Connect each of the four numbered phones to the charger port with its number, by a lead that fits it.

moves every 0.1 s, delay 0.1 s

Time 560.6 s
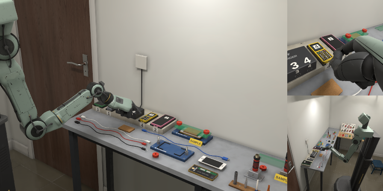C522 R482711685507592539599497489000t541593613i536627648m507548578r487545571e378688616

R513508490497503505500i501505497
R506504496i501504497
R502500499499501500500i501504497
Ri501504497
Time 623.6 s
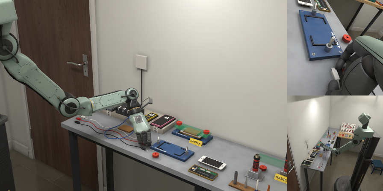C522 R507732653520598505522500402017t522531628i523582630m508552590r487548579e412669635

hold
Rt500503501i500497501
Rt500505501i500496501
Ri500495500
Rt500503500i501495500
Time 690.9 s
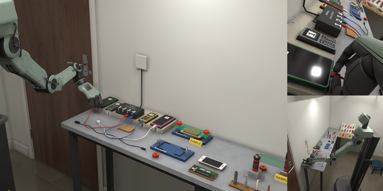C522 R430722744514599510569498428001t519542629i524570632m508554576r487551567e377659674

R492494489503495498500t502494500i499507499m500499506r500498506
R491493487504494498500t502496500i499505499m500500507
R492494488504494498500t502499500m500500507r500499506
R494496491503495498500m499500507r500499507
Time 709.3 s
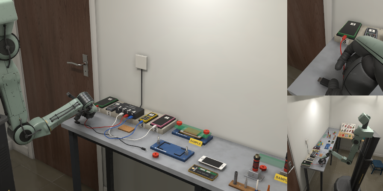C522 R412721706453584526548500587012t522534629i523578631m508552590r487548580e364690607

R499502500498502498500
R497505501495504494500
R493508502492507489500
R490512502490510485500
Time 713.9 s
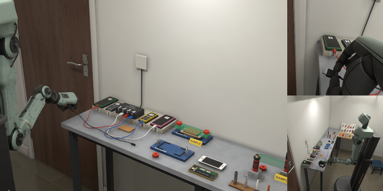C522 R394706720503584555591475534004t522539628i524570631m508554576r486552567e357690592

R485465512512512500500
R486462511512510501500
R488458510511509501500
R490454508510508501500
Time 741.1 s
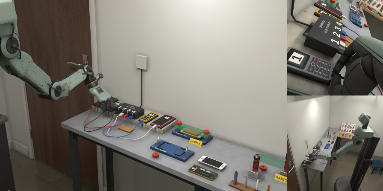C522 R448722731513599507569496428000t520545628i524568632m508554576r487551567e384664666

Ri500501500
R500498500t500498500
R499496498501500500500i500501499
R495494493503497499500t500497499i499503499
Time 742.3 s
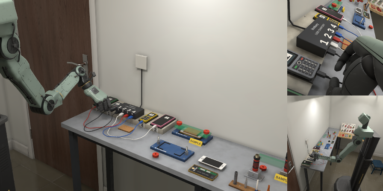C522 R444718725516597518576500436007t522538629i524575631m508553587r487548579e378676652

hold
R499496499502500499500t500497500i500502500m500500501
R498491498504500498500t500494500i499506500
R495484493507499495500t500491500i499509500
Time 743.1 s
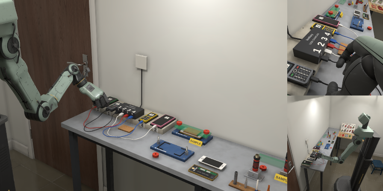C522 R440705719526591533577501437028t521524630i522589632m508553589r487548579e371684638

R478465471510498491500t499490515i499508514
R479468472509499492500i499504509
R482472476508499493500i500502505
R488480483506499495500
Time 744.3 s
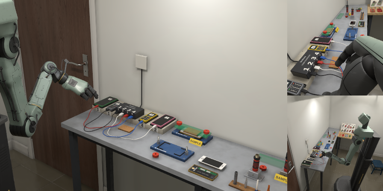C522 R428685704539577551580500439046t520511647i519600649m508553589r487548579e362689619

hold
hold
hold
hold
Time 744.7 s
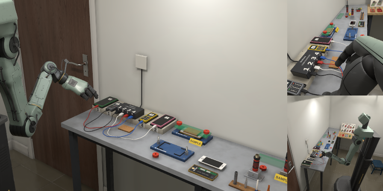C522 R428685704539577551580500439046t520511647i519600649m508553589r487548579e362689619

done
